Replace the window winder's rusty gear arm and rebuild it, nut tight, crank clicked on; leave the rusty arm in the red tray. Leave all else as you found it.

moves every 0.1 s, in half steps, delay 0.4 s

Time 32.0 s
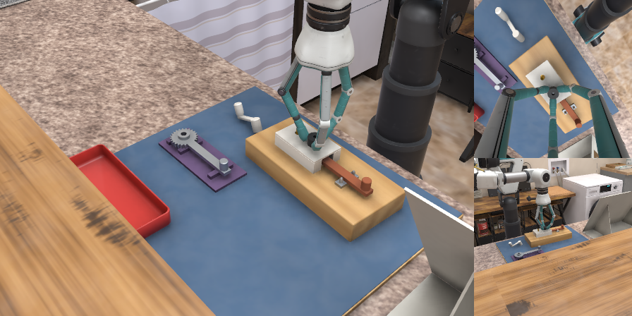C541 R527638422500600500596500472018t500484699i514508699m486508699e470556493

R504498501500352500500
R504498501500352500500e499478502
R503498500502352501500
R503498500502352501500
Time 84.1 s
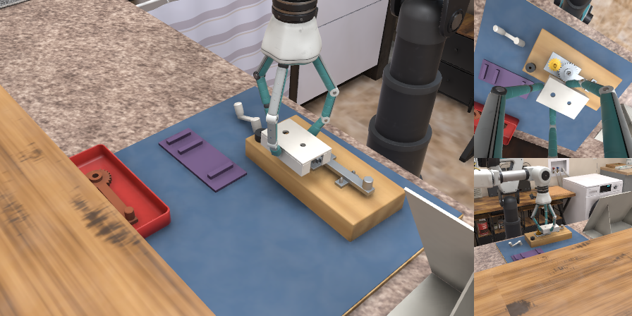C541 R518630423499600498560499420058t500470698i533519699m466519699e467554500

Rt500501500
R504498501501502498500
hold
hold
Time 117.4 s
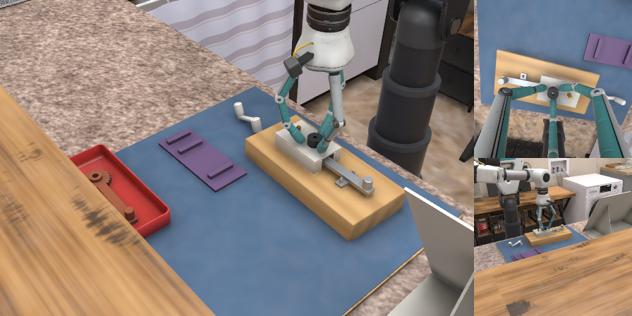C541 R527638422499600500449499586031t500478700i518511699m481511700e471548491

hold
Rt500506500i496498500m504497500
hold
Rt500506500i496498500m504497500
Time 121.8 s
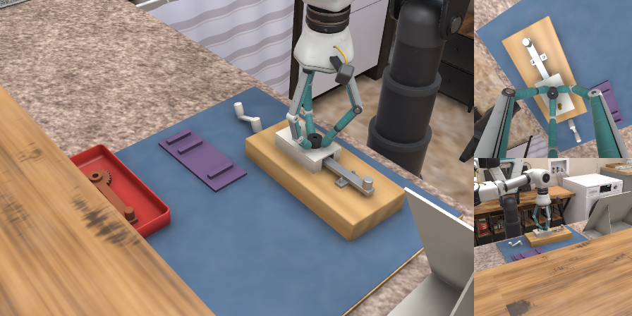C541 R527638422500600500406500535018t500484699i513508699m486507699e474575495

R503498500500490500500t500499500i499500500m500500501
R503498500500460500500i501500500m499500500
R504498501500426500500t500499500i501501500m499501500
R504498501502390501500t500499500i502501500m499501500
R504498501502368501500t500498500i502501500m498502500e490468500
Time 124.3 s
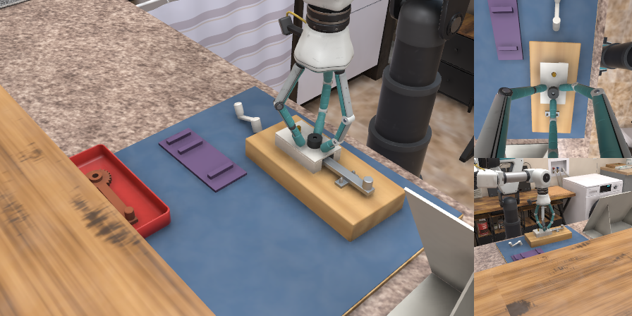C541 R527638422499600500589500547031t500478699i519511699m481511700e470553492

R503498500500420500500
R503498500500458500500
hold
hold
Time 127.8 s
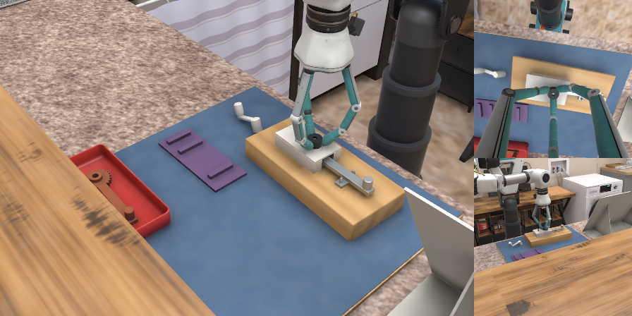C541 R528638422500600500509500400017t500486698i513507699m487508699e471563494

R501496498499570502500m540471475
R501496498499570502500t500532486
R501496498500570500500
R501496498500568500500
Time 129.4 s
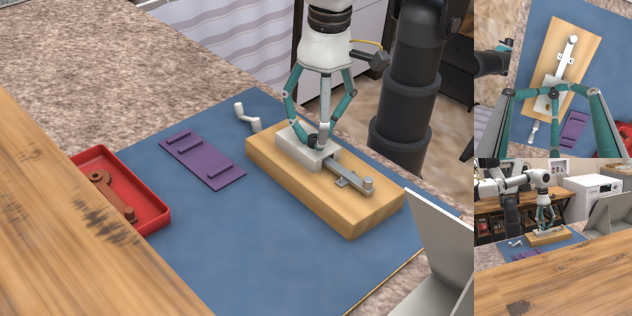C541 R528638422500600500410500456016t500487698i515503698m490512699e472570494

hold
Rt501530487i450499477m533457474
Rt501520492i465497486m526472484
R502498501500498500500t500505499i492500498m506493498
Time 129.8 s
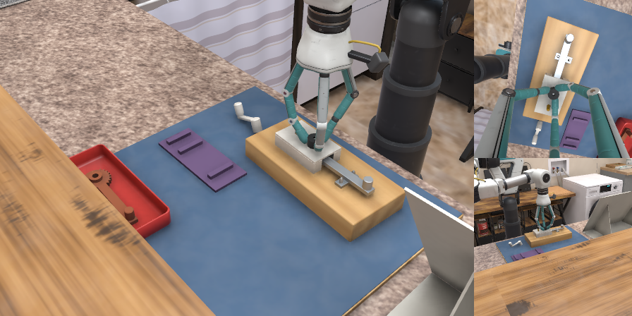C541 R528638422500600500410500456016t500487698i514504698m489511699e472570494

Rt500499500i501500500m499500500
R503498500500498500500t500499500i501501500m498500500
R503496500t500498500m498500500
R503492500t500498500i500502500m498500500
R503486500t500497500i501503500m497501500
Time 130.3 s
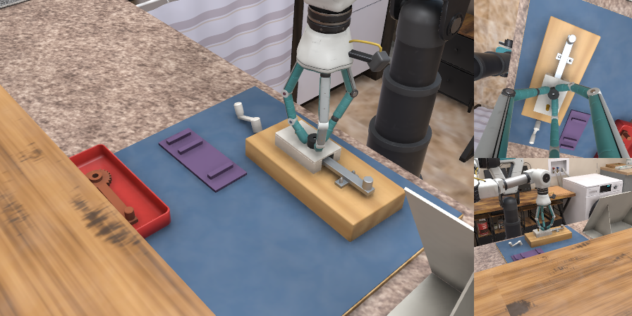C541 R528638422500600500411500455019t500486698i516504699m489512699e472570495

R503474500t500499500m498501500
R499466504498496499500
R482466519494486498500m499500500
R464476540488474493500t500498500i501502500m498499500
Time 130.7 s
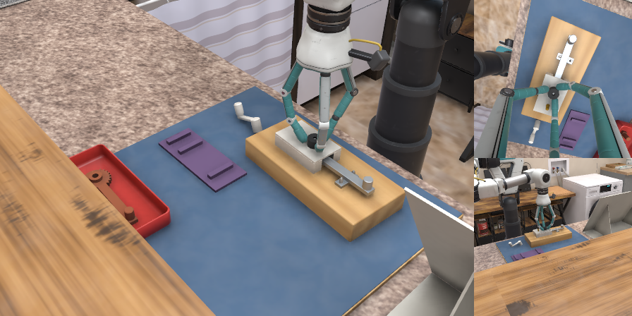C541 R528638422500600500411500454024t500483698i518505699m486513699e472570494

R437494568480460490500t500497501i501503501m497498500
R423514589475448486500t500497501
R416532604471442488500i500502500m499499500e460514717
R419540610467442490500
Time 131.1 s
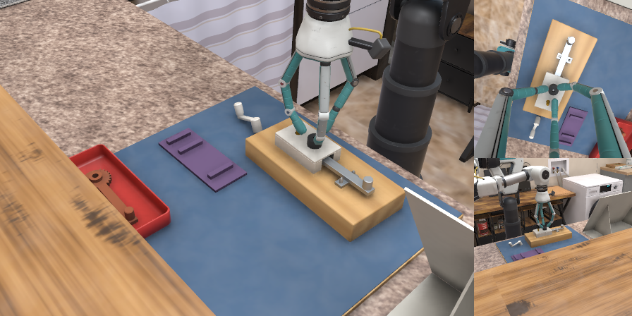C541 R526633424501600498413500450026t500482698i518507699m484514699e469568499

R427546613468444493500t500499500i500501500
R437548606469448494500
R455546584474458497500
R471538556480470500500
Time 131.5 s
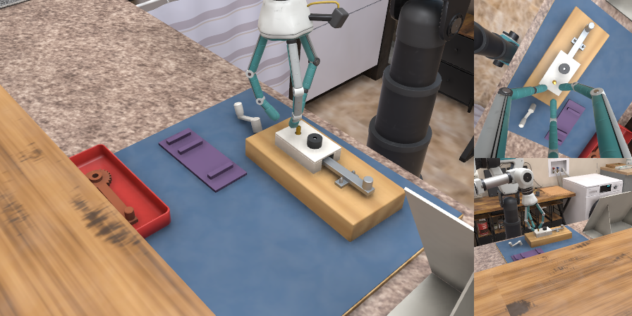C541 R514635437510598485431497428030t500479699i519510699m481512699e462570533

R488522529
hold
R503502502500498500500
hold
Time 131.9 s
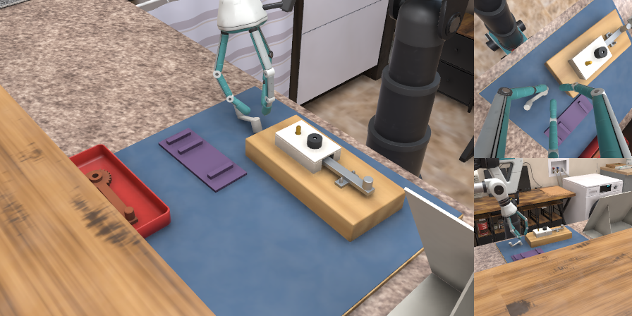C541 R504643453520594472453484413031t500478699i519511699m481512699e465570563

hold
R505510497e503494502
R506522492500498500500
R509534489
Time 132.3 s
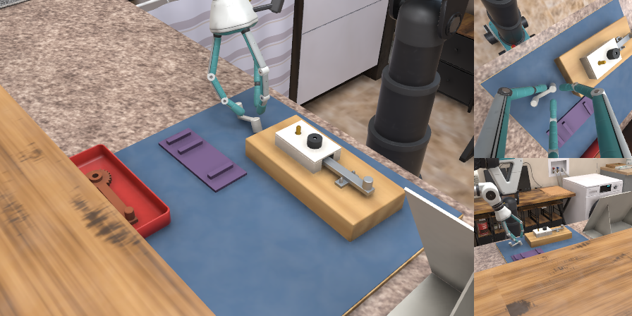C541 R503645456521593470458481411031t500478699i519511699m481512699e466570565

R510540487
R510530490
hold
hold
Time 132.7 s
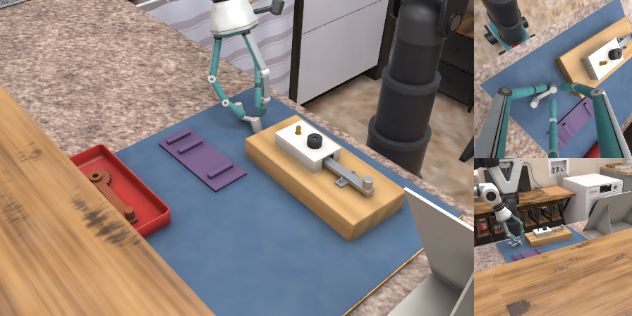C541 R503648455522593471458482411031t500478699i519511699m481512699e467571564

hold
Rt500502500i498499500m502498500
Rt500504500i496498500m504497500
Rt500504500i496498500
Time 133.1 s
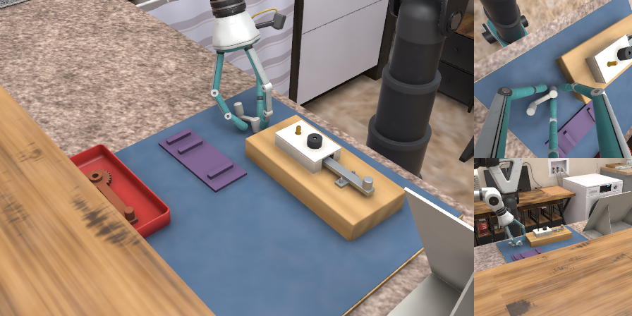C541 R504653454522593471459482411031t500478699i519511699m481512699e467573563

Rt500504500i496498500m504497500
Rt500504500i496497500m504497500
Rt500504500i496497500m504498500
Rt500504500i496497500m504498500
Rt500501500i500500499m501500500
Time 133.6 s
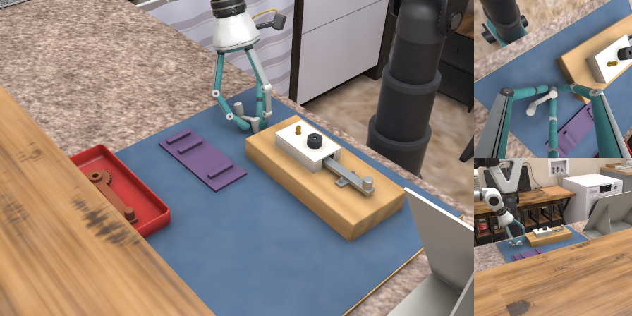C541 R504652454522593471459482411022t500482699i515509699m485509699e467573563

Rt500508497i488494495m511493495
Rt500517493i477487489m522487489
Rt500520491i473484487m526485487
Rt500515494i478487491m521488491
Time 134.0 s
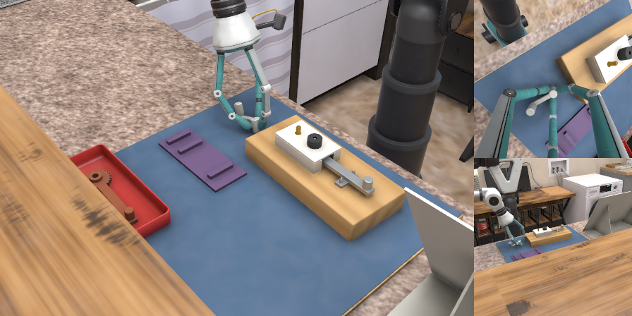C541 R504652454522593471459482411015t500486700i513507700m488507700e467573563

hold
hold
R509476492505500504500
R519450479509500507500
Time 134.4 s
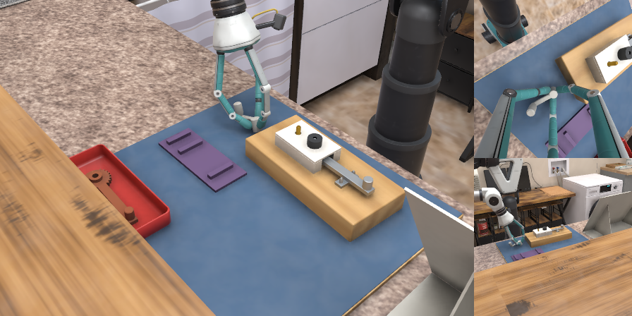C541 R504653454522593471459482411012t500488698i511507699m490506699e467573563

R541420448516502515500
R560406420524502521500
R579404396530504526500t500516495i477486490m522487490e482468270
R583414387532504530500e501456252
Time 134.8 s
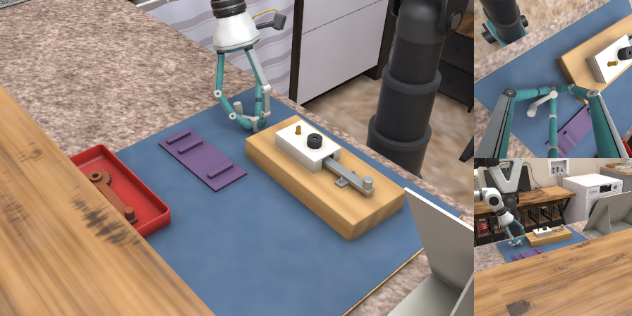C541 R504651453521594472459482411012t500488698i511507699m490506699e466573560

R575444404527504527500t500514495i479486490m521488491e521456285
R558474429520502520500t500515495m521489491
R534494463511502511500
hold
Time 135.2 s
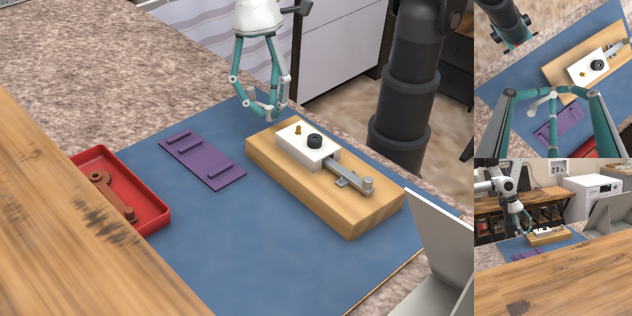C541 R513637441510598485459490409012t500488698i511507699m490506699e463568526

R503498500
hold
hold
hold
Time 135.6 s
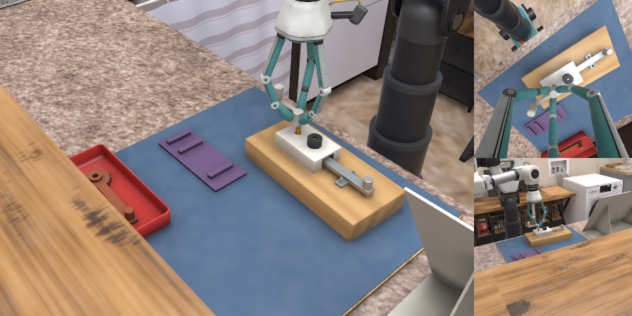C541 R521632430498600496458496409012t500488698i512506699m490506699e467565505

hold
hold
R505500497
hold
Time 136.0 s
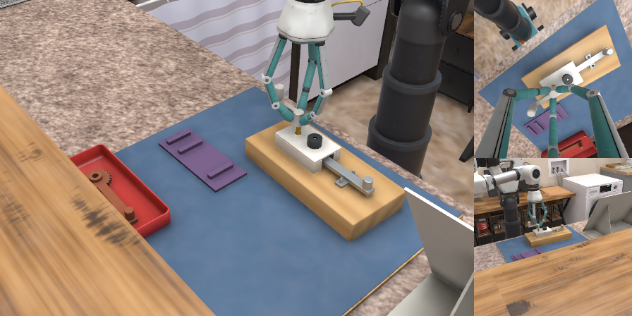C541 R521632431498600496458496409012t500488698i512506699m490506699e467565505

hold
hold
hold
R503498500501500498500
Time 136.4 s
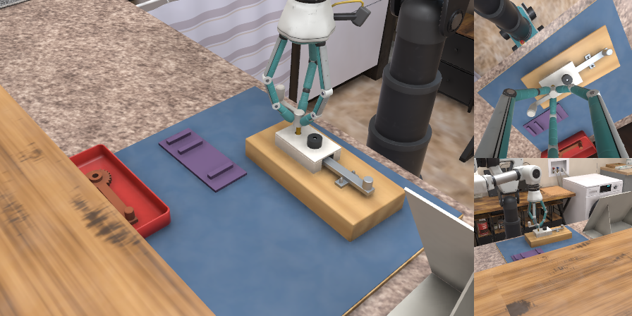C541 R521632430498600496458496409012t500488698i512506699m490506699e467565505

R503500500504502498500
R501502498
R503506500504502498500
R503508500
R503510500
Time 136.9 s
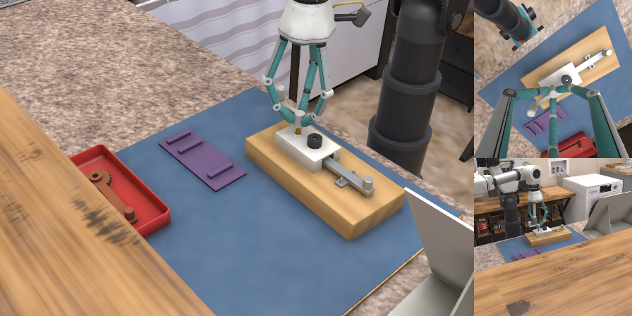C541 R521632430499600497458496409012t500488698i512506699m490506699e467565505

R503510500
R503510500
R503510500
R503512500
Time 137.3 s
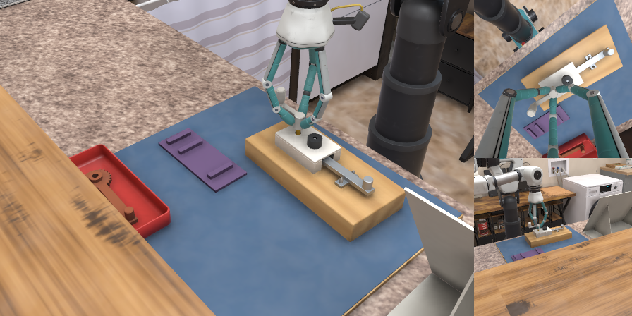C541 R521634430500600498457499410012t500488698i512506699m490506699e467566505

R503512500
R503512500
R503514500t500517494i475486489m523487489
R503518500t500520492i472484487m526485487
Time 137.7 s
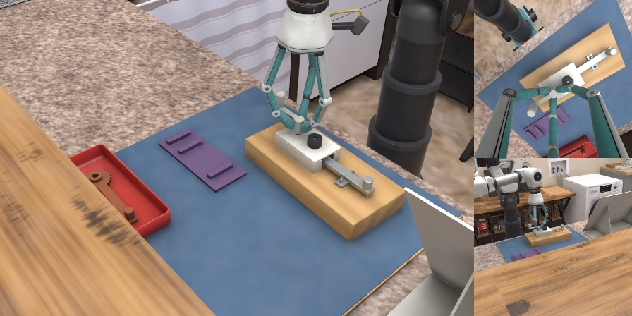C541 R521636430500600498457498410012t500487698i512506699m490506699e467567505

R503522500t500522491i470483485m529484486
R503524500
R503526500m529484486
Rt500523492
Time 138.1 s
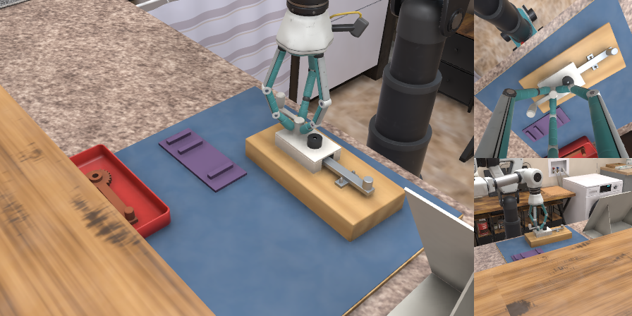C541 R521636430500600498457498410012t500487698i511506699m490505698e467567505

hold
hold
hold
R503510502t500523491i476480487m527482486
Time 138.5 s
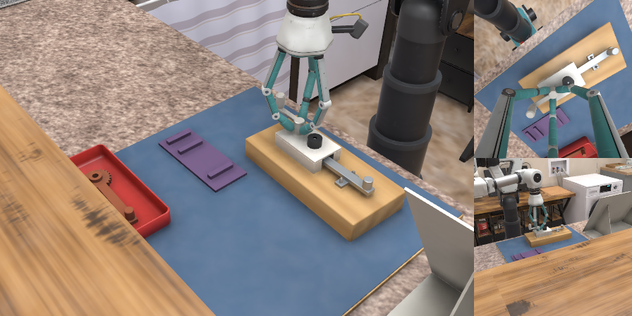C541 R521637430500600498457498410011t500487698i511506698m490505698e468568505

R503508502
R503504502
R503496502i477479487m526481486
R503492502
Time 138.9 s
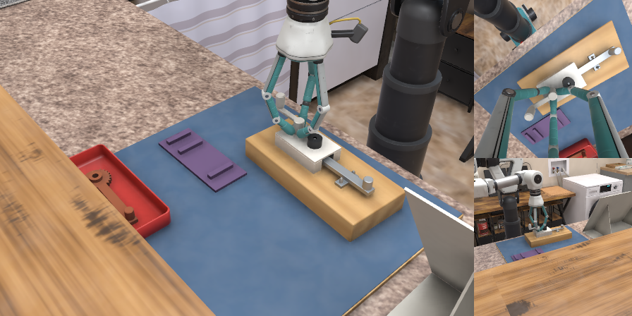C541 R521638430500600498457498410010t500487698i507508697m492506698e468568505

R503490502
hold
hold
Ri477478487
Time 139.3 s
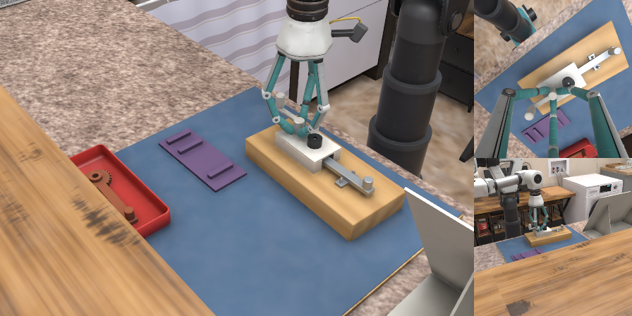C541 R521638430500600498457498410010t500487698i508507697m492506698e468568505

hold
hold
R504498501t500524491i476478487m525480486
hold
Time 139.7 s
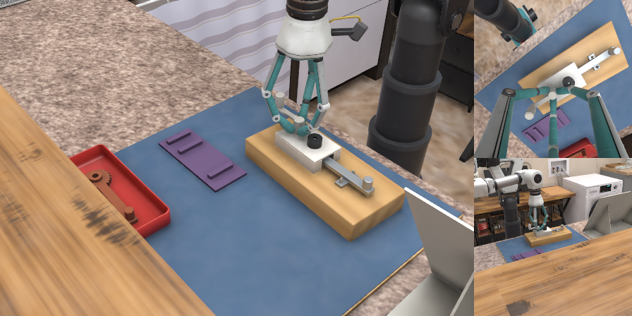C541 R521638430500600498457498410010t500487698i509507698m492506698e468568505

hold
hold
R503498500i477478487m524480487
hold
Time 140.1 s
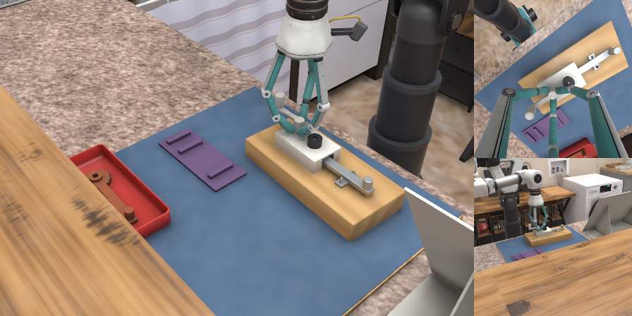C541 R521638430500600498457498410010t500486698i509506698m492505698e468568505

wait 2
R504496501500498500500t500518494i484485492m517486492
R504494501502496501500t500505498i495495498m505496498
R504492501t500499500i501500500m499500500
R504492501t500499500i501500500m499500500
R504490501t500498500i501500500m499500500
R503486502t500498500i502500500m499501500
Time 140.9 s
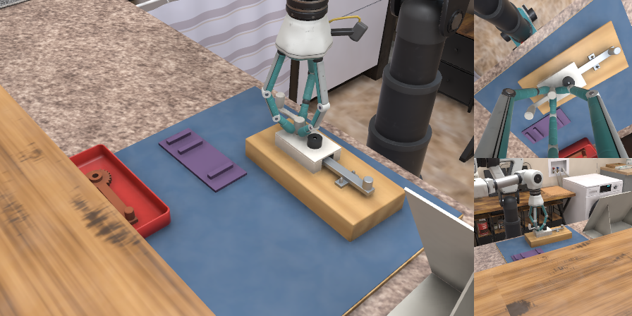C541 R521638430500600498458498409011t500486699i509506698m491505698e468568505

R503466500t500494500i507503500m493504500
R503440500t500488501i514507500m486508500
R503406500t500487500i514507500m485508500
R504386501t500492500i509505500m491505500
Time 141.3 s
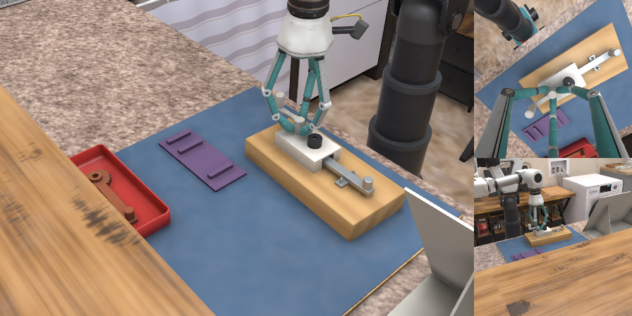C541 R521637430499600499459499409016t500483699i511508699m489507699e468567504

R503386502
R503404502500500500500
R504438501
hold
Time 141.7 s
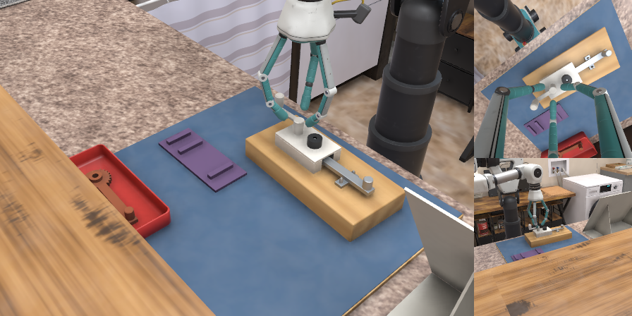C541 R521626430499600499459498409047t500470699i526515699m474515699e466560503

hold
hold
hold
R503498500
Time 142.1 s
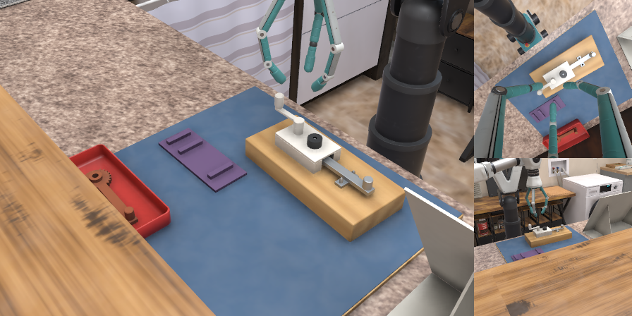C541 R522611431499600498459498409050t500469699i527516699m473516699e466553502

hold
R500498500
hold
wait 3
R504498501
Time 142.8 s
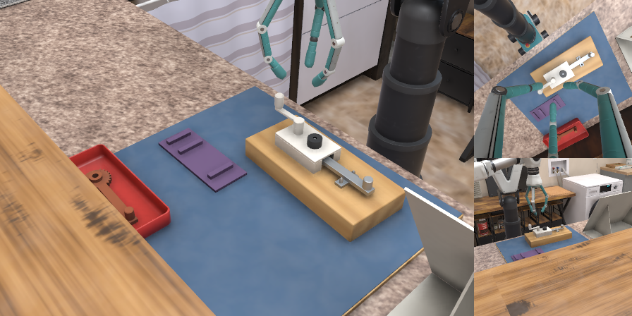C541 R521611431500600499459498409050t500469699i527516699m473516699e466553502

hold
hold
R503498500
hold
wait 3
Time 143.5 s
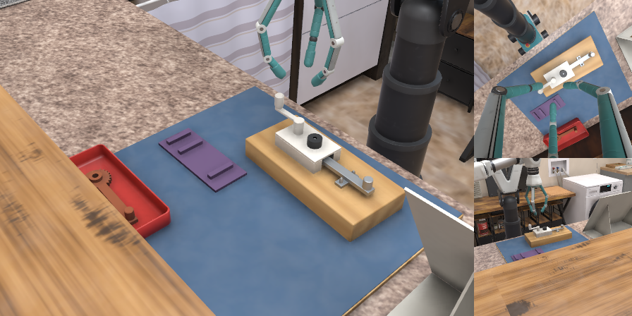C541 R521611431500600498459498409050t500469699i527516699m473516699e466553503

hold
hold
hold
hold
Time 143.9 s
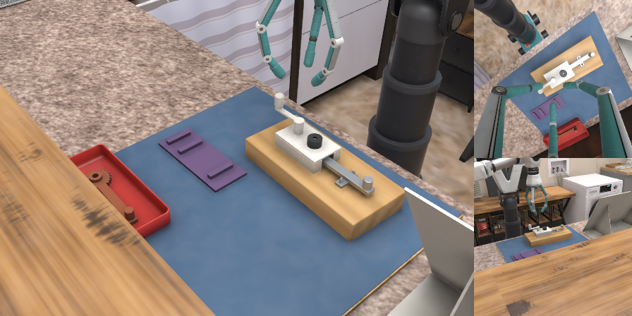C541 R521611431500600498459498409050t500469699i527516699m473516699e466553503

hold
hold
hold
hold
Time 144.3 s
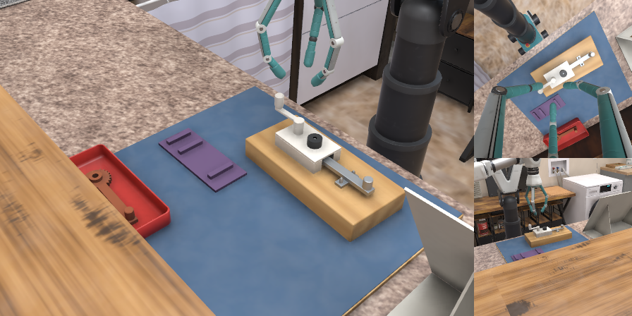C541 R521611431500600498459498409050t500469699i527516699m473516699e466553503

done
